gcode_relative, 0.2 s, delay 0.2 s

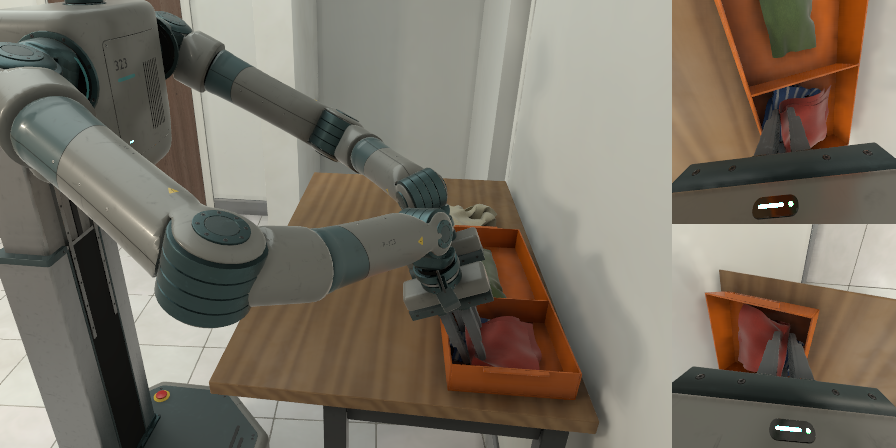R 745 -188 36, 39 12 -91, -92 1 -39, 15. L 747 -107 38, 39 -12 -91, 92 0 40, 15. Base. Camera 615 -899 625, -12 88 -45, 99 14 -1

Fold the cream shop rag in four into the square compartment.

T1 G91 G1 X-3.0 Y-1.2 Z7.3
T2 G91 G1 X-3.3 Y0.9 Z7.3
